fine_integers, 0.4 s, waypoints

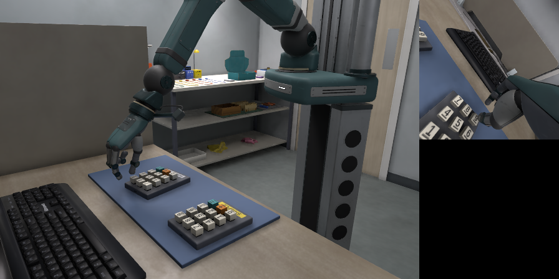R 633 279 61, 5 -12 -99, 82 57 -3, 10, tips 15 29 124, 16 65 126, 6 43 74. Camera 586 1008 365, -21 -93 -30, -98 22 0
63300,27855,6064,14065,26992,-1273,995,1467,2938,12437,1569,6536,12557,637,4328,7405

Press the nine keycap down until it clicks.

63085,27439,7858,14192,26954,-1145,1032,1476,2886,12438,1561,6524,12552,627,4390,7320
